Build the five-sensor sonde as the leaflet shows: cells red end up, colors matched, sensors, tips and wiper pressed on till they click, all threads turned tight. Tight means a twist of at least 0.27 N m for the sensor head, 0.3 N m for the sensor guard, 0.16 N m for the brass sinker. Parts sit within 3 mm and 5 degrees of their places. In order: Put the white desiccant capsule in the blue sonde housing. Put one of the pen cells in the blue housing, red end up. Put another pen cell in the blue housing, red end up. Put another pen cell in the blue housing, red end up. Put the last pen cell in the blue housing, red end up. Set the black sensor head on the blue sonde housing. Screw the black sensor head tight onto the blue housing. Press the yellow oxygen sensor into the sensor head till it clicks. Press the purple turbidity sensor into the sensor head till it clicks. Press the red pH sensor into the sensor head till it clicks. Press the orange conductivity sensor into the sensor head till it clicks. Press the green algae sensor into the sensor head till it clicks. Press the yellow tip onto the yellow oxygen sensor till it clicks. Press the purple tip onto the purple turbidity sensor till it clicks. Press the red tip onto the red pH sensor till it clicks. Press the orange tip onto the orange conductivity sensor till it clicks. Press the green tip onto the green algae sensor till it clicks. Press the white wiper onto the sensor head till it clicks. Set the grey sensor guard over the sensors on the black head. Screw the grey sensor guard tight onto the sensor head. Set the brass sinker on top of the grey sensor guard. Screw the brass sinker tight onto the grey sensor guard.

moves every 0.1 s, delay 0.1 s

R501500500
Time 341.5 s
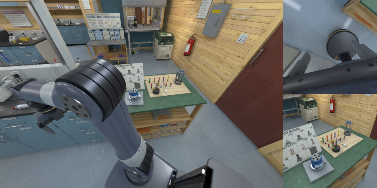C543 R401612312500600500557500582110e477529285 E445543

R501497500
R501489500e500491500
R500481500e500482500
R501478500e500478500
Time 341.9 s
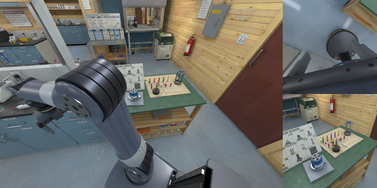C543 R401611312500600500557500582110e477530285 E445543

R501479500e500479500
R501483501e499480500
R501490501e499487500
hold
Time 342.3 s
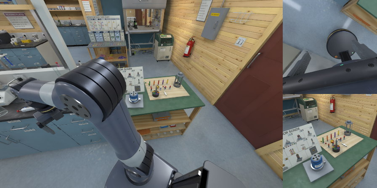C543 R401612312500600500557500582110e477530285 E445543

hold
hold
hold
hold
B500499498
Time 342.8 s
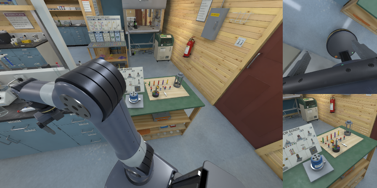C543 R401612312500600500557500582110e477529285 E445543

B501497492
B503493484
B504490477
B505487470
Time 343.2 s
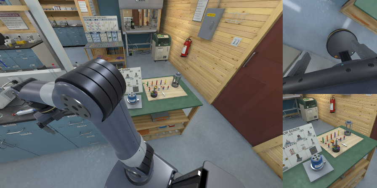C543 R401612312500600500557500582110e477529284 E445543

B506484463
B507482457
B508479451
B509476445
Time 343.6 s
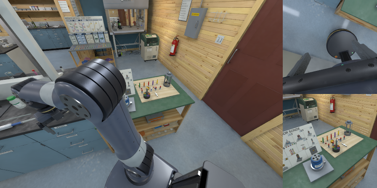C543 R401612312500600500557500582110e477529283 E445543

B510474440
B510472434
B511470430
R501499500 B511468425
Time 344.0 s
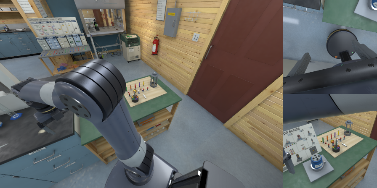C543 R401612312500600500557500582110e476529282 E445543

B511467423
B512467422
B512466420
B512464417
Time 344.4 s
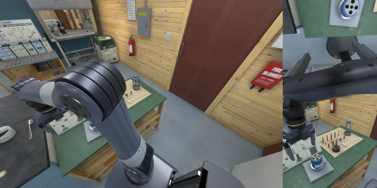C543 R401612312500600500557500582110e476529282 E445543

B512464418
B512464417
B512465418
B512467421
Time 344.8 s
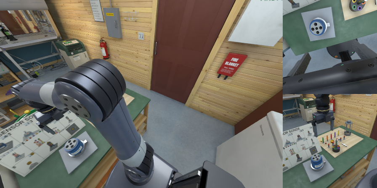C543 R401612312500600500557500582110e476529281 E445543

B512467423
B511467425
B511469428
B510471433
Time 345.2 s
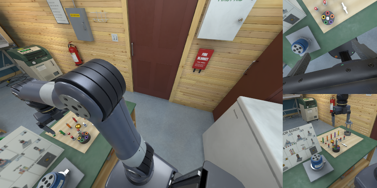C543 R401612312500600499557500582110e476529282 E445543

B510473437
B509476444
B508478448
B507481455
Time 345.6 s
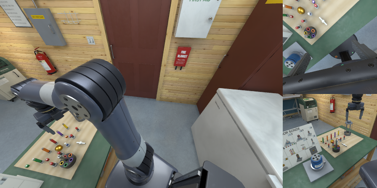C543 R401612312500600499557501582110e476529283 E445543

B506484461
B505487468
B505489475
B504492483
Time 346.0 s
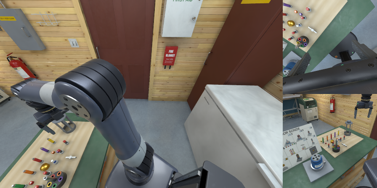C543 R401612312500600500557501582110e477529284 E445543

B502496489
hold
hold
hold
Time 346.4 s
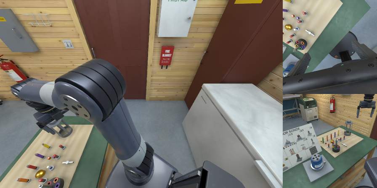C543 R401612312500600500557500582110e477529285 E445543

hold
E503500
E518501
E543503
E574505
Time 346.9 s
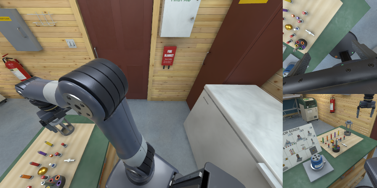C543 R404612316500600500560500580110e479529286 E447543

E604506
E629508
E647509
E657510
